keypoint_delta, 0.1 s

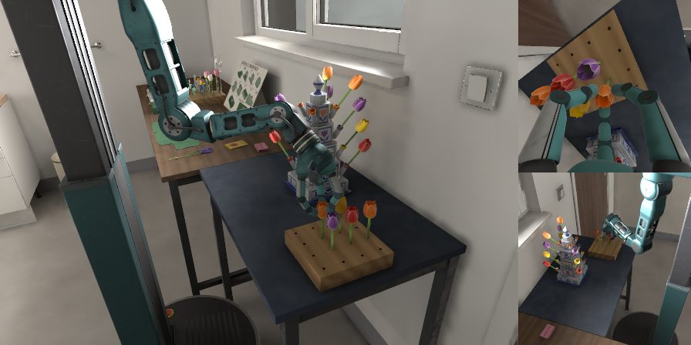R 123 467 697, 14 98 -11, -76 18 62, 25, tips 0 -20 153, 18 10 154, -19 11 153. Base. Camera 608, -3 46 89, 100 7 0

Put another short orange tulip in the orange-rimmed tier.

R500500500489502510512497491t500502498i496498498m503498498 B500500500
